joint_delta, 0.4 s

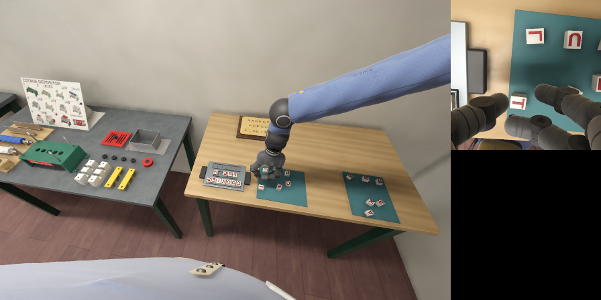R joints 103 13 -127 115 -55 -2 -94, 606 4 82, 0 -1 -100, 20 -98 1, 12, tips 0 -31 177, 15 19 178, -15 -11 160. Torso joints 866. Base. Camera 130 23 797, 60 22 -77, 34 -94 0

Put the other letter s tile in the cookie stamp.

R488565503518485476105499t500500500i500500500m500500500 T501 B500500500
